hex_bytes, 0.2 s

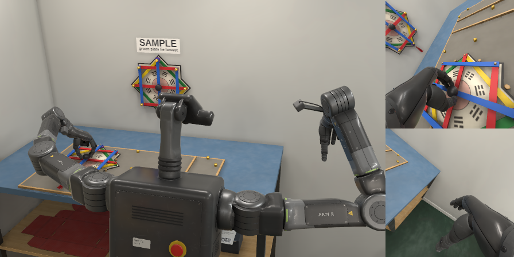R 397 575 1158, 0 100 0, 28 0 96, 96, tips 15 -12 123, 21 106 124, 4 106 125, -13 107 122, -28 104 102. L -492 804 1616, 0 100 0, -88 0 -48, 26, tips 16 -28 124, 24 -69 125, 7 -70 124, -10 -42 59, -22 -41 54. Base. Camera 853, -1 39 92, 100 3 0

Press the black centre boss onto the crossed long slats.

80080080080080080000080080080080080080080080080080080080080080080080A800832800800800E1D7FF7F17FA8068128017F98107FB8007FF7F47FE7F97F3800800800
